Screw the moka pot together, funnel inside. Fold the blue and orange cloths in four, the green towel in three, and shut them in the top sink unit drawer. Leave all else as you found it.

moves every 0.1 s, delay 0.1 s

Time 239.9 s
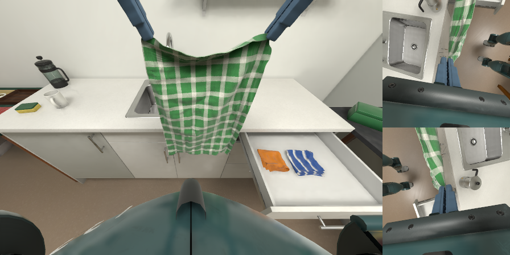C546 R539514328471591528500470596003e609511287 L479514329530591528500529404002e402481272 E500546

B498485500
B498483500
B497480500
B496478500
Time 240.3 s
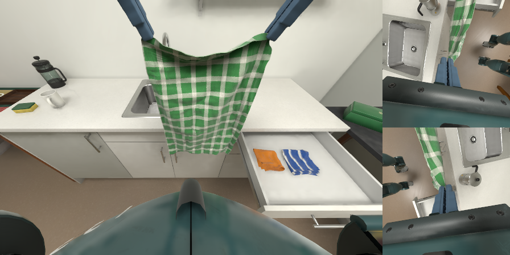C546 R539514328470591528500470596003e609511287 L479514329530591528500529404002e402481272 E500546

B496476500
B496474500
B496472500
B496470500
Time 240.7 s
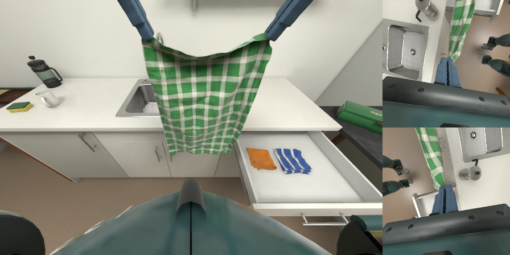C546 R539514328470591528500470596003e610511287 L479514329530591528500529404002e404481271 E500546

B496468500
B495467500
B495466500
B495464500
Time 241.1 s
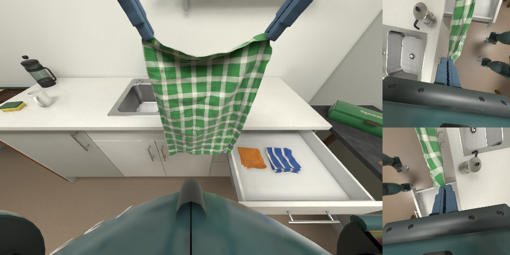C546 R539514328470591528500470596003e608511287 L479514329530591528500529404002e402481272 E500546

B495462501
B494462501
B494461500
B494460500
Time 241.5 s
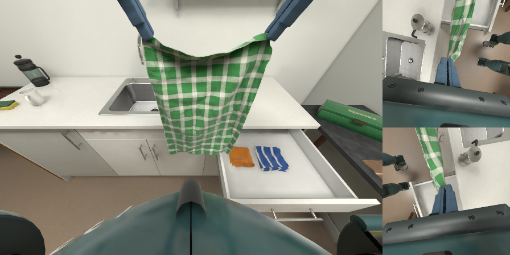C546 R539514328470591528500471596003e608511287 L479514329530591528500529404002e402481271 E500546

B494460500
B494459500
B494459500
B494459500
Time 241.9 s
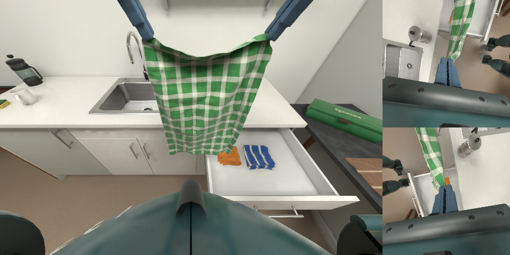C546 R539514328470591528500470596003e608511287 L479514329529591528500529404002e402481272 E500546

B494459500
B494459500
B494460500
B494461500
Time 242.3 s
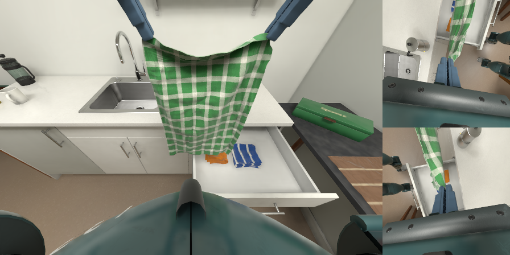C546 R539514328470591528500470596003e608511287 L479514329530591528500529404002e402481272 E500546

B495461500
B495462501
B495463501
B494464500
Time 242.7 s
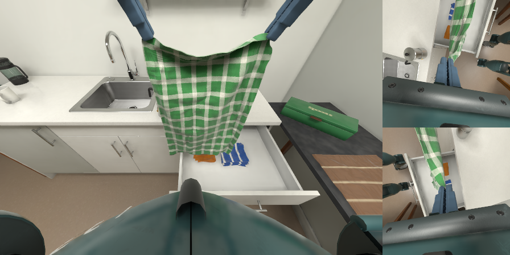C546 R539514328470591528500470596003e608511287 L479514329529591528500529404002e402481272 E500546

B495465500
B495467500
B495469500
B496471500
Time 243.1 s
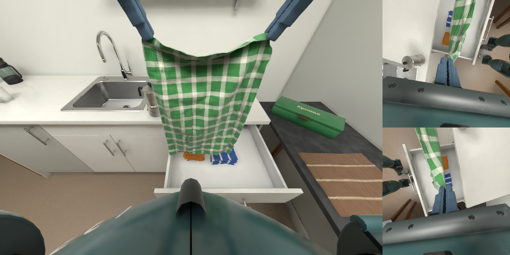C546 R539514328470591528500470596003e610511287 L479514329529591528500529404002e404481272 E500546

B496472500
B496474500
B496476500
B497478500
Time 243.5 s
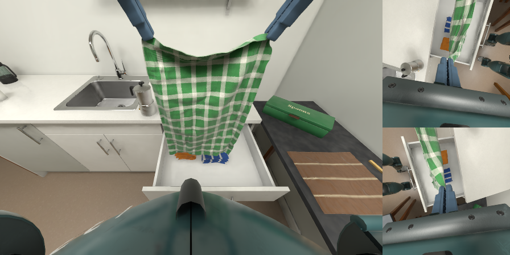C546 R539514328470591528500470596003e608511287 L479514329529591528500529404002e402481272 E500546

B497481500
B498483500
B498485500
B498487500
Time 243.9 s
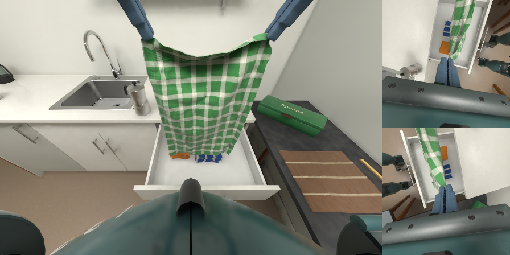C546 R539514328470591528500470596003e608511287 L479514329529591528500529404002e402481272 E500546

B498490500
B499493500
B500495500
hold
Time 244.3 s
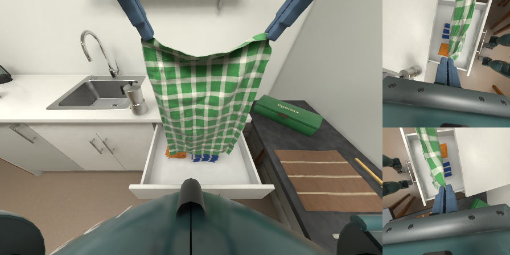C546 R539514328470591528500470596003e608511288 L479514329529591528500529404002e402481272 E500546

hold
hold
hold
hold
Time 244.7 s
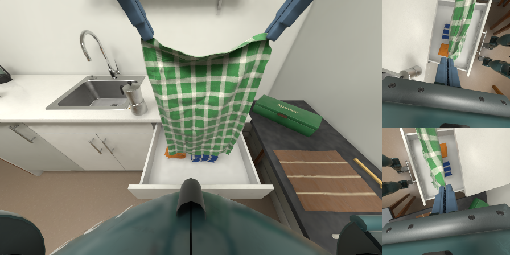C546 R539514328470591528500470596003e608511287 L479514329529591528500529404002e402481272 E500546

hold
hold
hold
hold
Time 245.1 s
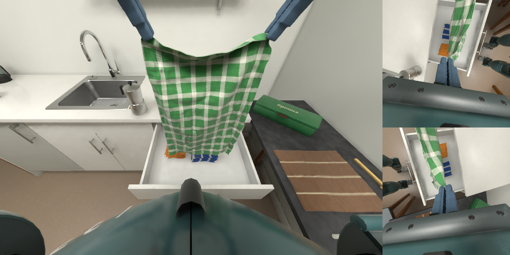C546 R539514328470591528500470596003e608511287 L479514329530591528500529404002e402481272 E500546

E500501
E500509
E500521
E500526
E500520
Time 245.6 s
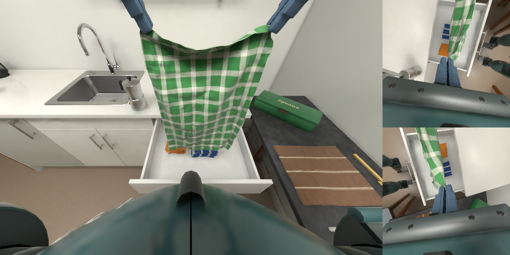C548 R539513329470591528500470596003e608510288 L479513330530591528500529404002e402480272 E500548

hold
hold
hold
hold
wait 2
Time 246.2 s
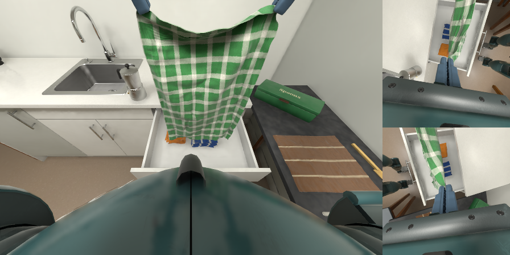C551 R539512330470591528500470596003e608509289 L479512331530591528500529404002e402480273 E500552

R501507492 L500506492
R502515483500500501500 L500512482500500499500
R503522473500499502500 L500518472500501498500
R503527467500499503500 L500523467500501497500
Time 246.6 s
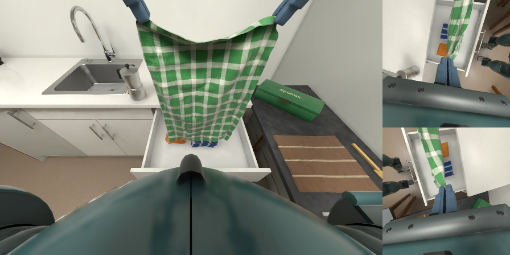C551 R539516325470591528500470595003e611511287 L479515326530591528500529404002e400480271 E500552

R502534466499499502500 L500529466499501498500
R502537469497499501500 L500533469497501499500e486507490
R502541476494500500500 L500538475494500500500e492506496
R502543482491500499500 L500541482492500501500e496507504
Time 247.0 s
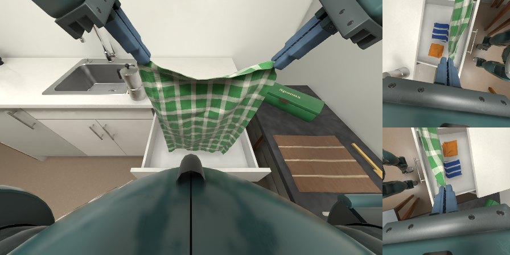C551 R540531311467591526500472596003e620519279 L479528312533591525500527404002e393484267 E500552

R501547486490500498500 L500546487490500502500e499507511
R500548490490500498500 L500548490490500502500e502507515
R500547496491501498500 L500547496492500502500e504508518
R501543505494501498500 L500543504494500502500e505508520
